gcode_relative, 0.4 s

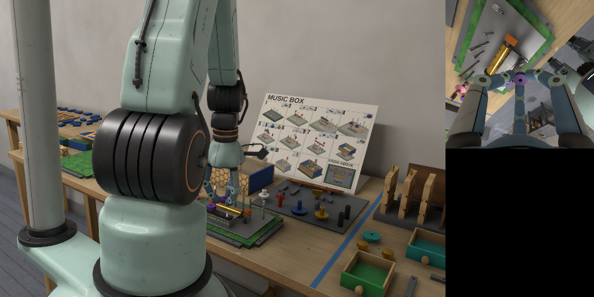R 324 138 94, 0 0 -100, -99 -15 0, 19, tips 0 -17 146, 16 9 146, -15 8 146. Base. Camera -289 -337 466, 75 59 -30, 62 -78 1

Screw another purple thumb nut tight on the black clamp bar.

G91 G1 X0.3 Y-5.6 Z-15.3 A-0.1 B0.1 C0.3 S4.0
